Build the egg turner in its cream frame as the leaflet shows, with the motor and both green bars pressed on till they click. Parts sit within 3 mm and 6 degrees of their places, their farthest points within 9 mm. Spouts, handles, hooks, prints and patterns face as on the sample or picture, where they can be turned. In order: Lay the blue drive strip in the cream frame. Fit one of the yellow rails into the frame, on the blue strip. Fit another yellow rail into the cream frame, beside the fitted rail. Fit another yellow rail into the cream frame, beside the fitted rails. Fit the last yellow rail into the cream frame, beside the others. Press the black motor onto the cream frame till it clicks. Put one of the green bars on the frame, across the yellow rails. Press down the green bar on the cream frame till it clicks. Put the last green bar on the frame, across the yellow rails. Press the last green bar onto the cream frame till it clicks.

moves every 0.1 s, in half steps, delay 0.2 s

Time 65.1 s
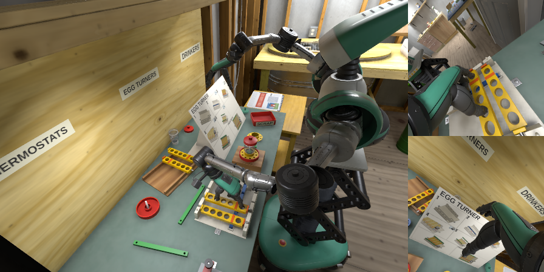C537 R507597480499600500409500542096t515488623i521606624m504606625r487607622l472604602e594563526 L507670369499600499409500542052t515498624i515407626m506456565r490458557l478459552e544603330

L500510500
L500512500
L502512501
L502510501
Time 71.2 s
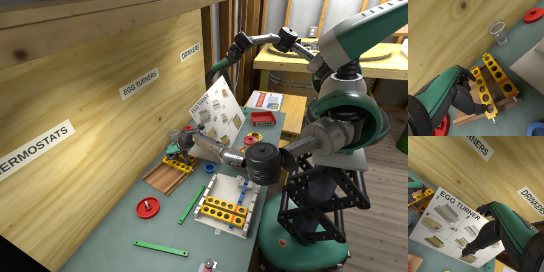C537 R507597480500600500409500542096t515488623i521606624m504606625r487607622l472604602e594563526 L455667430501600500583500445045t515494625i515412626m506456574r490460566l479461559e529603352

hold
hold
hold
L502508501
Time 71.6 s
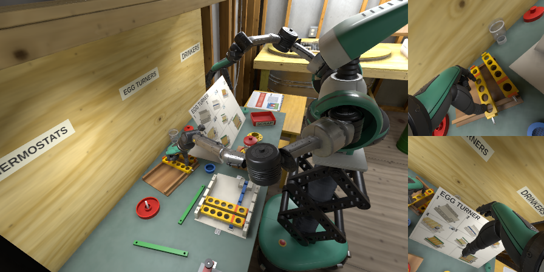C537 R507597480499600500409500542096t515488623i521606624m504606625r487607622l472604602e594563526 L455667430500600500583500444045t515494625i515412626m506456574r490460566l479461559e529603352

L501518503
L501530503
L500532500
L500526500
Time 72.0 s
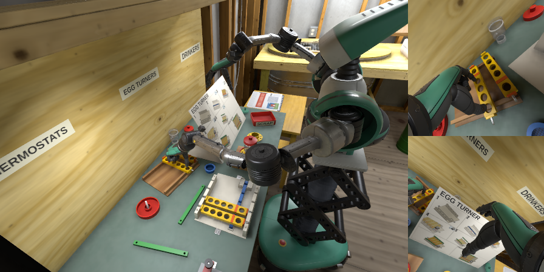C537 R507597480499600500409500542096t515488623i521606624m504606625r487607622l472604602e594563526 L455669430500600500583500444045t515494625i515412626m506456574r490460566l479461559e529604353

L500516500
L502508501
hold
hold
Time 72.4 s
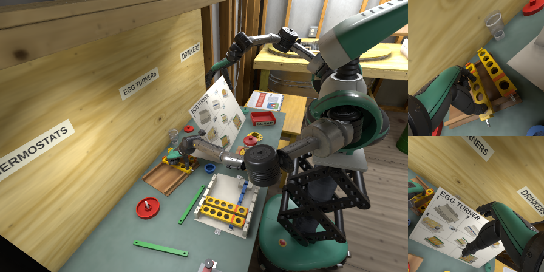C537 R507597480500600500409500542096t515488623i521606624m504606625r487607622l472604602e594563526 L455675430500600500583500444045t515494625i515412626m506456574r490460566l479461559e529606354

Lt500499500i500501500
Lt500496500i500503500
hold
Li500503500
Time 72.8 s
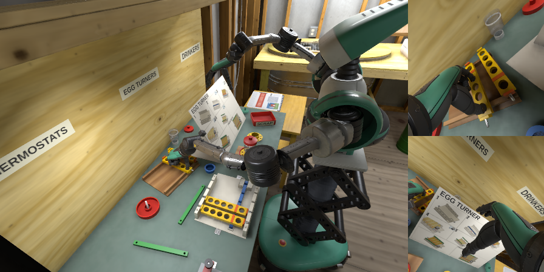C537 R507597480499600500409500542096t515488623i521606624m504606625r487607622l472604602e594563526 L455675430500600500583500444045t515494625i515412626m506456574r490460566l479461559e529606354

Lt500502500i500503500
Li500503500
Li500504500
Li500504500
